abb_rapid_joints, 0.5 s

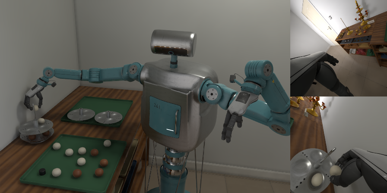R joints 39 72 -8 57 73 -64 -15, 480 -696 173, 0 0 -100, 97 -26 0, 31, tips 15 23 124, 21 70 125, 4 69 125. L joints 23 81 38 119 91 -107 25, 358 440 402, 0 0 -100, -100 0 0, 96, tips 15 12 123, 21 -106 124, 4 -106 125. Torso joints 280. Base. Camera 1150 707 841, -71 -59 -38, -65 76 2
T_ROB_R: MoveAbsJ [38.9,72.2,-8.2,57.4,73.3,-64.4,-15.1], vmax, fine, tool0;
T_ROB_R: g_MoveTo 31.3;
T_ROB_R: Set_thumb [15.3,23.2,124.3];
T_ROB_R: Set_index [21.2,70.1,125.3];
T_ROB_R: Set_middle [3.7,68.9,125.4];
T_ROB_L: MoveAbsJ [23.3,81.5,38.0,119.2,90.6,-107.4,25.0], vmax, fine, tool0;
T_ROB_L: g_MoveTo 96.0;
T_ROB_L: Set_thumb [15.1,12.0,123.1];
T_ROB_L: Set_index [21.2,-105.6,124.2];
T_ROB_L: Set_middle [4.1,-106.2,125.3];
Set_torso [279.7];
Set_base [0.0,0.0,0.0];

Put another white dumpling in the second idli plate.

T_ROB_R: MoveAbsJ [60.3,59.6,-17.3,37.5,60.2,-61.3,-19.9], vmax, fine, tool0;
T_ROB_R: g_MoveTo 16.6;
T_ROB_R: Set_thumb [14.3,27.2,123.3];
T_ROB_R: Set_index [21.1,68.4,124.5];
T_ROB_R: Set_middle [4.7,65.9,124.4];
T_ROB_L: MoveAbsJ [23.3,81.4,38.1,119.2,90.7,-107.5,25.0], vmax, fine, tool0;
